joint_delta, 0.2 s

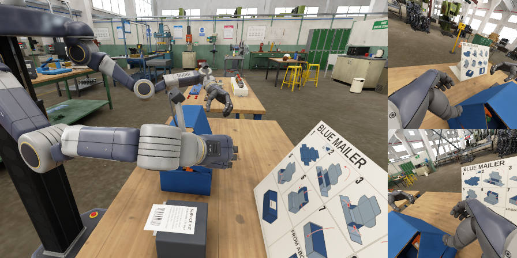R joints 18 58 -4 41 64 -81 -8, 672 -162 1003, -18 80 -57, 98 22 0, 53, tips 15 13 124, 21 81 125, 4 81 126, -12 81 122, -28 84 109. L joints 7 61 27 40 39 -88 -15, 673 159 1002, -19 -80 -57, -97 23 0, 53, tips 15 -13 124, 21 -81 125, 4 -81 126, -13 -81 121, -28 -84 109. Torso joints 601. Base. Camera 694 -619 1262, -14 90 -41, 99 15 0

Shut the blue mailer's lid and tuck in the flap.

R497466497550506469501501t500500500i500500500m500500500l500500500 L476453503577512460509500t500500500m500500500r500500500 B500500500
